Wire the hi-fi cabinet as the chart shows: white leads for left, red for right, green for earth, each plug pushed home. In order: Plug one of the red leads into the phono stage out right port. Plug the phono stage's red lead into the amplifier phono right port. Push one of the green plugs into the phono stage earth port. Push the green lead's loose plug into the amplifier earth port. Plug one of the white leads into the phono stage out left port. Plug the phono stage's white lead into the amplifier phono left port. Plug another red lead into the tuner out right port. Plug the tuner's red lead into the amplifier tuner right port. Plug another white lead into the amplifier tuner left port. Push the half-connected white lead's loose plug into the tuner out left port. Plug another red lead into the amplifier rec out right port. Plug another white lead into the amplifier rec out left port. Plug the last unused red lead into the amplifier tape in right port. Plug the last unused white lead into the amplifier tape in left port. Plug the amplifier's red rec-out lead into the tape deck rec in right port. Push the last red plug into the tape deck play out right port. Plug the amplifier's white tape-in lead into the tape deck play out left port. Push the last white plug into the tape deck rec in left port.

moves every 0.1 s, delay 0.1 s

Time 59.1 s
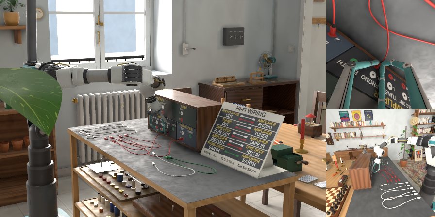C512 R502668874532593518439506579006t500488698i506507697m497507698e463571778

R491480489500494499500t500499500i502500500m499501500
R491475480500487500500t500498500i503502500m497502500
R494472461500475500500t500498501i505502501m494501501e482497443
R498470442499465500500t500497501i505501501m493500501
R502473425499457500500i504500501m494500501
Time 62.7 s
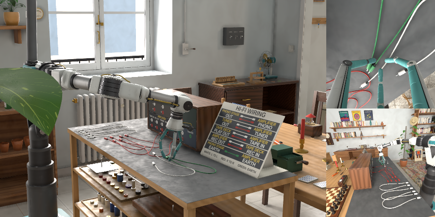C512 R509675776482598501424487437032t500477699i519511699m480511699e443580736

R506498508501500500500
R502496505506499500500
R497494503512497500500
R492493502518496501500
R488493502520496501500
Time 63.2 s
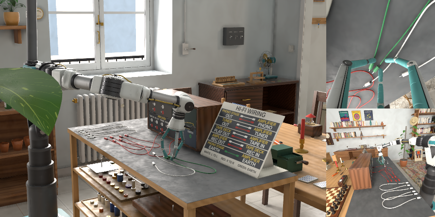C512 R511674779482598508425491434032t500477699i519511699m480511699e444580737

R487494504520496501500
R488496505517497500500
R491497504512498500500
hold
R497498502
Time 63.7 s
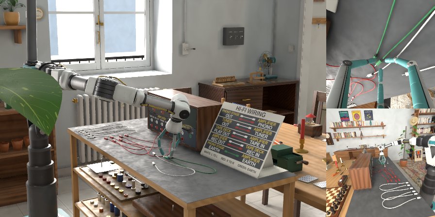C512 R507673782480594529428506431033t500477699i519511699m480511699e439581731

hold
hold
R498499499497499498500t500502500i498499500m502499500
R498501497494499495500t500504500i496498500m504498500
R498504498491499494500t500504500m504498500
R498506500491499494500t500504500i497498500m503498500
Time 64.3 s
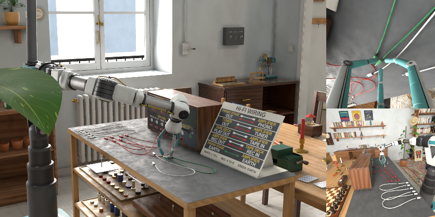C512 R507673781482595526429506430026t500480699i516510699m483510699e438581730

R498505503t500507498i490494497m510494497
R497504506498500499500t500501500i499500500m501499500
R497502505505500503500t500507498i491495497m509495497
R496502504510500507500t500498502i505503502m496502502
R497504502510500506500
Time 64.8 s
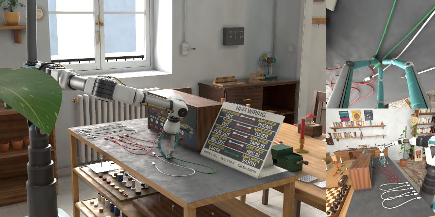C512 R506676782485596522429505429013t500486698i510506698m490506698e438581730

R498505501t500495502
R498504501t500498500
Ri504501502
R498503501
Ri506502503
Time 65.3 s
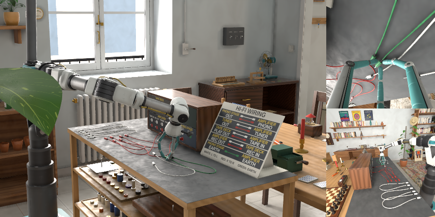C512 R506676783480593530429507430018t500483700i511507698m486508700e439582731

Ri507502503
Ri509503504
Rt500503500i504501503m503498500
Rt500505500i501499502m505497500
Rt500505500i500499502
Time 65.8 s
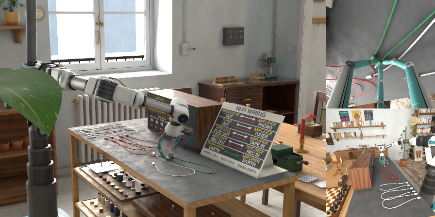C512 R506676783480593530429507430017t500484700i510507698m487508700e439582731

Rt500500499i500498502
Rt500508497i496496499m509495496
Rt500521492i481487491m524486488
Rt500532486i468480482m535479480
Rt500534484i466477479m533477479
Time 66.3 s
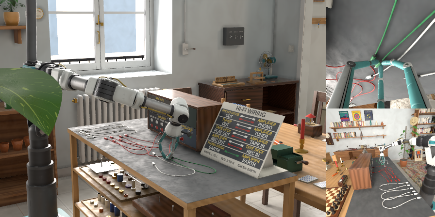C512 R506677783480593530429507430006t500488699i506506697m496506698e439582731

R497500501m531475480
R497495501t500532486i467476479
R497489501500501500500t500531487m530474480
R498481503500508500500
R499475506500517500500t500524490i475479485m522477485
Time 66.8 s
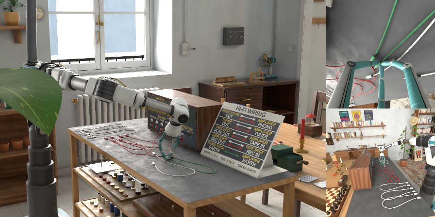C512 R506676783480593530429507430004t500489698i505506697m497506698e438582730

R500472513500532500500t500521492i479481487m519479488
R502471523500546500500t500522492
R504472531500556500500m518479488
R506474538500561500500
R509477542501562500500
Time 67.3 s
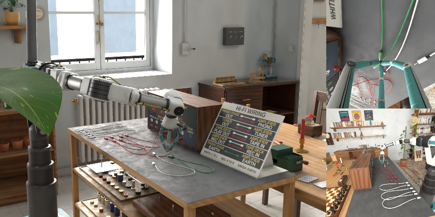C512 R508666791497594535404507474005t500488698i505505697m496505698e431579723

R511480546501562500500t500527489i476479485m522476486
R515483548501562500500t500526490i478480486m519477487
R519485550501561500500
R522489546501552499500t500529487i475478483m523475484
R522493539501540499500t501533485i471476480m526473481e532495532
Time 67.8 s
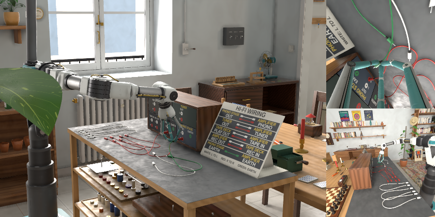C512 R515660806522594527412507547004t500488698i505505697m496505698e434579726

R520496528501526499500t501534484i470475479m528472480
R516498519t501526490i477479486m520476486
R512499511t501522492i482481489m516478489
R508499507
Rt501526489m516478489
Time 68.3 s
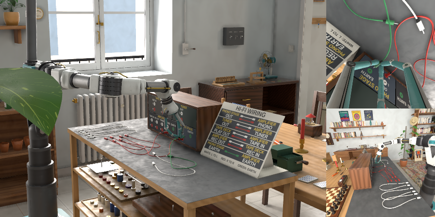C512 R523659817531593518435507575004t500487698i504505697m495504698e443578736

hold
hold
Rt501527489i483482489m515478489
hold
hold
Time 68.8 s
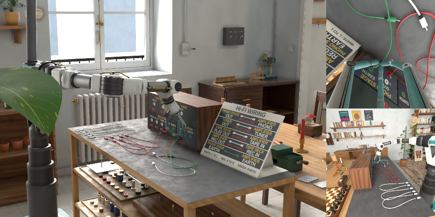C512 R525659817531593518435507576004t500487698i503504696m495504698e444578737

R502498503496497503500
R505498505494494505500
R507498507494494505500t501528488i485481489m515478489
R507498506
R508498505
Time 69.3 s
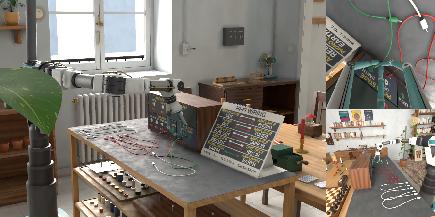C512 R526659819526595515431508572004t500487698i503504696m495504698e448577742

R509498506500500500500t501527489m514477490
R510498507501500499500
R510498507502500498500
R510498507501500497500t501529488i486481490m514477489
R511498507501500497500t501531486i481478487m517475486
